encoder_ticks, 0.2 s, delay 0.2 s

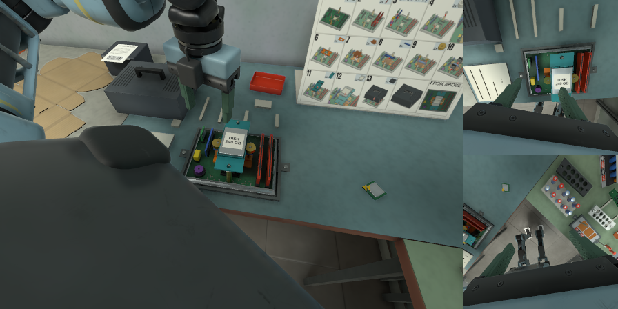R joints 151 42 -71 109 -55 116 -101, 387 -192 316, 0 0 -100, 0 -100 0, 110. L joints 150 67 -98 130 109 -97 79, 383 289 143, 0 1 -100, 27 -96 -1, 74. Torso joints 308. Base. Head 43 54. Camera 197 50 399, 43 40 -81, 69 -73 0
3771,2521,1235,3287,1424,3364,900,110,3757,2809,934,3531,3283,948,2952,74,308,0,0,2048,2540,2661

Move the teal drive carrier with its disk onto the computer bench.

3772,2520,1235,3286,1424,3363,901,110,3721,2687,915,3565,3260,1038,3287,74,308,0,0,2048,2540,2661
